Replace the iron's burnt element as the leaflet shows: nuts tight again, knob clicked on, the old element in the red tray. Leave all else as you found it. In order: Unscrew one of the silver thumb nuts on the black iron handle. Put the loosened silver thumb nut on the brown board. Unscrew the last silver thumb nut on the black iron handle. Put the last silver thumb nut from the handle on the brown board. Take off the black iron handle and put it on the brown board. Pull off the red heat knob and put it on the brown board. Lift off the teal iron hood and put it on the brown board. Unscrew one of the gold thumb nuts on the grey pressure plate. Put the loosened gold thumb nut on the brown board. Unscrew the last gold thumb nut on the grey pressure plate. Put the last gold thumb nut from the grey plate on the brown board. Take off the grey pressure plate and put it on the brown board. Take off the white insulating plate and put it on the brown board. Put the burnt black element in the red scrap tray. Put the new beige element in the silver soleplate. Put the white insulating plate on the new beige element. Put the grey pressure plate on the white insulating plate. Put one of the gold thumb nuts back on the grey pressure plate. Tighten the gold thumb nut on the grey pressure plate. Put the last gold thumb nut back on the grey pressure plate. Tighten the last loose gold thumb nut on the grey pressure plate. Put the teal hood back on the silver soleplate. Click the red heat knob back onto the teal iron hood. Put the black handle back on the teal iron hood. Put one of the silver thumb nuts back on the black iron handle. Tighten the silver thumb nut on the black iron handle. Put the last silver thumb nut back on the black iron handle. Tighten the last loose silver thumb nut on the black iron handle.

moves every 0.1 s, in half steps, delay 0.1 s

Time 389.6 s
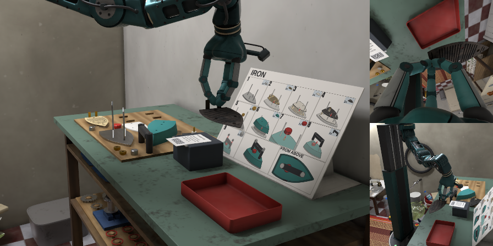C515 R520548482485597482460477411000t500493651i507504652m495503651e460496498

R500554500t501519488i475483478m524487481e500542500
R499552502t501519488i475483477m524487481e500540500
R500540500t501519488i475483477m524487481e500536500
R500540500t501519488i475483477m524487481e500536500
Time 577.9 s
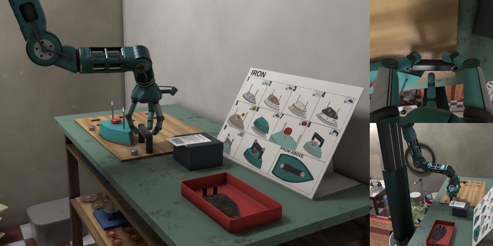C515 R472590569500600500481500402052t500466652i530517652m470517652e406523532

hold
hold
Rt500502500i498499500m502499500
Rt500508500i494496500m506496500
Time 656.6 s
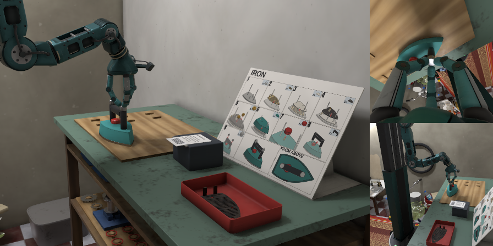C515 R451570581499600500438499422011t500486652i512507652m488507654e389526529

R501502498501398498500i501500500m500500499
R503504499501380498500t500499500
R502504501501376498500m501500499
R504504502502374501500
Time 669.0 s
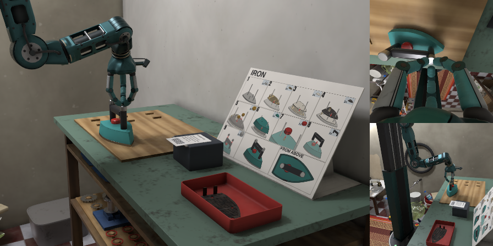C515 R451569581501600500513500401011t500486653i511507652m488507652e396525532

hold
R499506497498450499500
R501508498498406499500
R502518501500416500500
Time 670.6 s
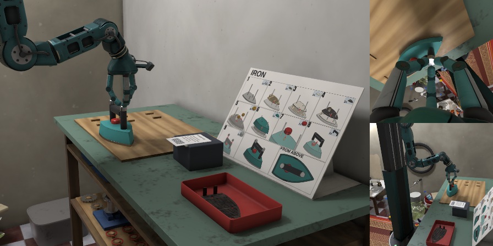C515 R451570581500600499450499413013t500486653i513508654m488507653e390526529

R502504501503378499500
R502504501502374501500
R504506502502376501500
R504514502500404500500
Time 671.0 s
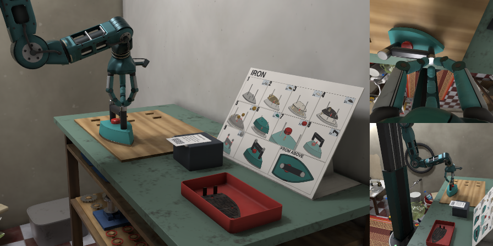C515 R451569581500600500522500402012t500486653i512507653m488507653e398525533

R502526501500444500500
R498526499499510502500
R499520497499576502500t500501499
R499520497497616501500
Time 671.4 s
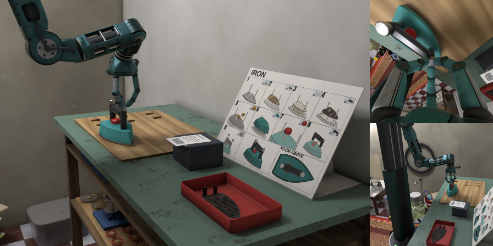C515 R451571581501600501559500419012t500486653i512507652m488507652e404523536

R500520500497626501500
R500518500500628500500
R499518497500624500500m501499500
R499510497501600498500i498499500
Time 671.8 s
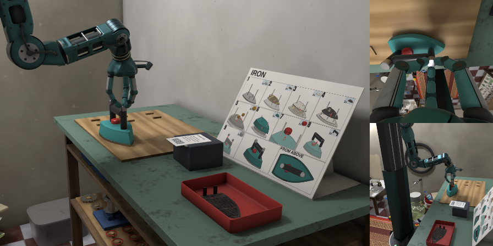C515 R451571581500600500469500405014t500485652i514508653m486508653e390526530

R500498500501562498500m503498499
R500494500501502498500t500503500i497498499
R500498500500440500500i497498499m503498499
R501502498500398500500i499499499m501500499
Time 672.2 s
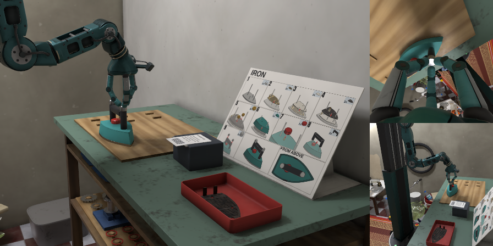C515 R451570581500600500441500419011t500486652i512507653m488507653e389526529

R503504499500382500500t500499500m499500500
R504504502500376500500i501500500
R504506502502376501500
R502510501502394501500
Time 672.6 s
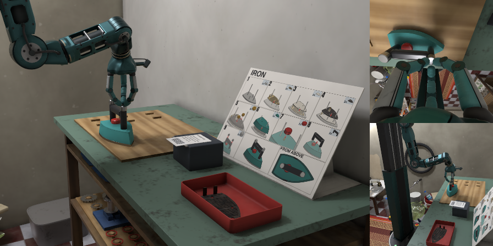C515 R451570581500600499516499401010t500486653i511506652m489507652e397525532

R500522500502430501500
R499526502499488502500
R500522500497556501500
R498522499497606501500
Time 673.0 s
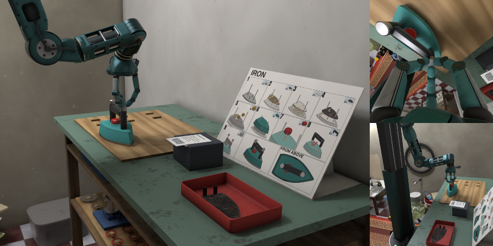C515 R451571581500600501560500420010t500486652i511507652m488507652e404523536

R498520499499626502500
R500520500500628500500m500500501
R499518497498626499500
R499512497500608500500t500502499m502499500
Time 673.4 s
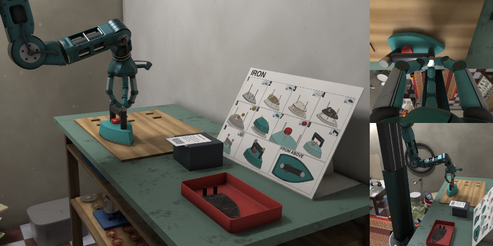C515 R451571581500600500485500401015t500485653i513508653m486508653e393526531

R498500499501574498500t500503499m503498499
R500492500501524498500t500505499i497498500m504498499
R500496500501458498500i496498499
R501502498500408500500t500501499i499499499m501499499
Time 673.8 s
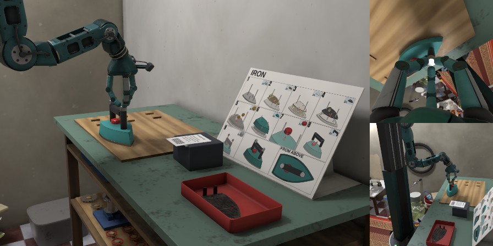C515 R451570581500600500442500419011t500487653i512507653m488507653e389526529

R503504499500386500500t500499500
R504504502500378500500
R504504502502374501500m499501500
R504508502502382501500
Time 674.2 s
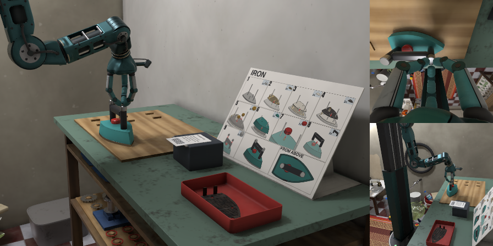C515 R451570581500600499508499400009t500487652i511507652m489506652e396525532

R502518501502418501500
R499528502500468500500
R498522499497538501500
R499522497497594501500i501500501m500500501
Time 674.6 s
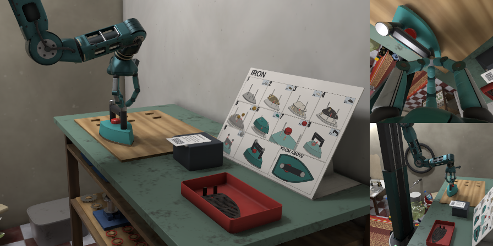C515 R451571581501600501562500422010t500487652i511507652m488507652e404523536

R498520499499622502500t500499500
R501520498500628500500
R499520497500626500500
R499514497500618500500t500501500m502499500
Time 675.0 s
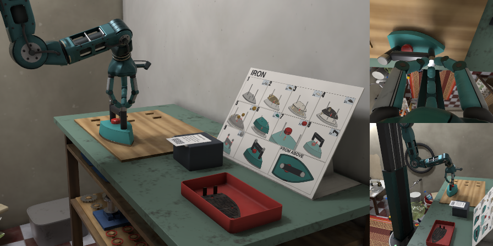C515 R451571581500600500493500400014t500485652i513508653m486508653e394526531

R498502499500586500500i497498500m504498500
R500488500501548498500t500504499i496498499
R502490501499522497500t500505499i495497498m504498499
Ri498499499
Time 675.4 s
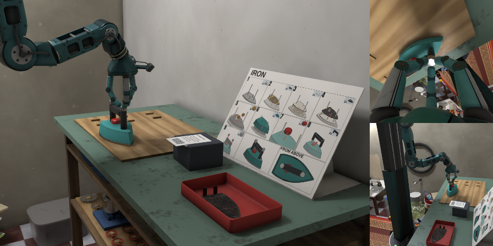C515 R451570581499600500437500422013t500485653i513508654m488507653e388527529

Rt500501500m500500499
Rt500499500i501501500m499501500
R500504500500498500500t500498500i502501500m497501500
R500498500500484500500t500492500i507504500m493504500
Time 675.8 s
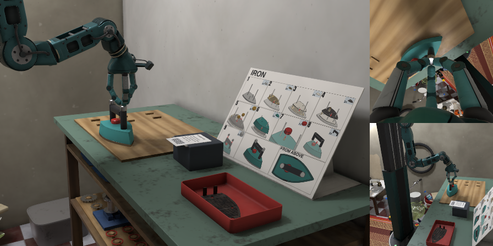C515 R451569581500600500434500425009t500487652i511506653m489506652e388526529

R500492500500472500500t500488500i510506500m490506500
R502494501500478500500
Rt500495500
hold
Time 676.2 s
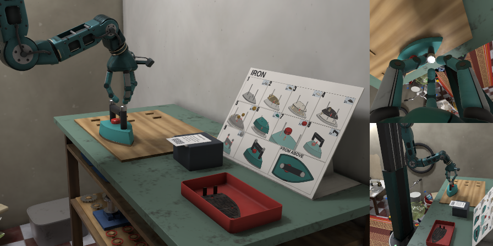C515 R451567581500600499445500417029t500476653i520511652m480511653e389526529

R500506500502500501500
hold
hold
R497486481500502500500t500498500i502501500m498501500
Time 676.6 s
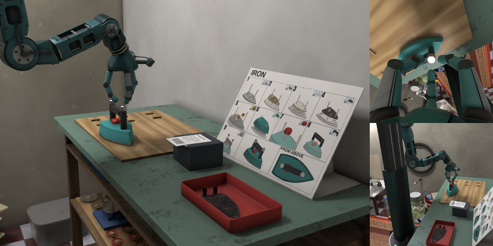C515 R451567581500600500445500416033t500475653i522513653m478512653e390526529

R495466458500506500500t500492500i507504500m493504500
R493462431500508500500t500487500i512507500m488507500
R492470415498508499500t500484500i515508500m485509500
R491476413498508499500t500483500i516509500m484509500
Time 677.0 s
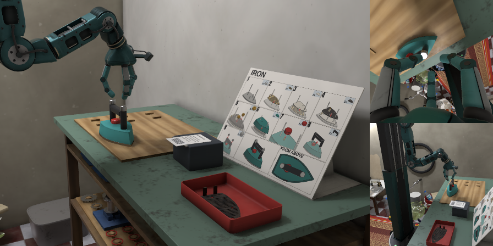C515 R451561573500600501443501418047t500467653i528516653m473516653e387527527

R491482422497508501500t500483500i516509500m484509500
R493488438499508502500
R497494453
R499500473
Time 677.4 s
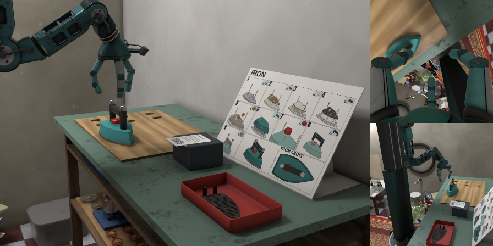C515 R449555557500600501438501422089t500447653i546526653m454526653e381527524

R500504489
hold
hold
hold
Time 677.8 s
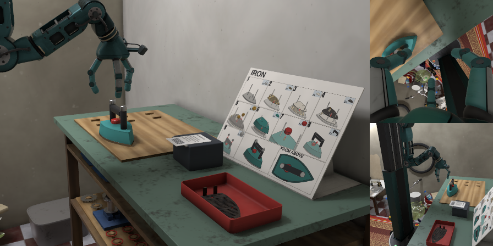C515 R449555553500600500437500422093t500445653i548528653m452528653e380527524

hold
hold
hold
hold
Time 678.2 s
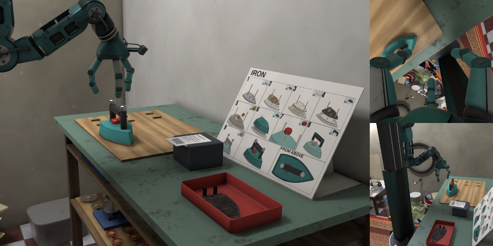C515 R449555553500600500437500422093t500445653i548528653m452528653e380527524

hold
hold
hold
hold
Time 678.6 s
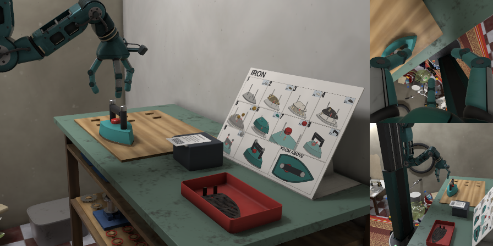C515 R449555553500600500437500422093t500445653i548528653m452528653e380527524

done
